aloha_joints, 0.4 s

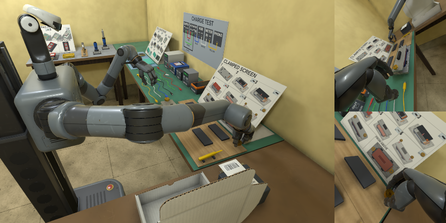R joints 92 64 -102 73 111 -36 0, 739 -306 840, 0 1 -100, 93 37 0, 20, tips 16 28 123, 25 65 125, 6 64 124, -13 40 65. L joints 18 30 17 129 70 -102 -21, 502 251 920, 18 -13 -97, -57 80 -21, 40, tips 17 -18 123, 26 -75 125, 6 -75 124, -13 -41 67. Torso joints 503. Base. Camera 228 -766 1398, 30 78 -55, 93 -36 0
[0.310, 0.532, 0.298, 2.257, 1.220, -1.773, -0.370, 0.42, 0.017, -0.018, 0.123, 0.026, -0.075, 0.125, 0.006, -0.075, 0.124, -0.013, -0.041, 0.067, 1.604, 1.123, -1.786, 1.279, 1.933, -0.622, 0.004, 0.21, 0.016, 0.028, 0.123, 0.025, 0.065, 0.125, 0.006, 0.064, 0.124, -0.013, 0.040, 0.065, 0.503, 0.000, 0.000, 0.000]

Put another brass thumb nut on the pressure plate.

[0.310, 0.532, 0.297, 2.255, 1.219, -1.773, -0.370, 0.42, 0.017, -0.018, 0.123, 0.026, -0.075, 0.124, 0.006, -0.075, 0.124, -0.013, -0.041, 0.067, 1.615, 1.156, -1.641, 1.270, 2.035, -0.794, -0.227, 0.06, 0.020, 0.058, 0.111, 0.024, 0.048, 0.119, 0.006, 0.050, 0.118, -0.013, 0.040, 0.061, 0.503, 0.000, 0.000, 0.000]
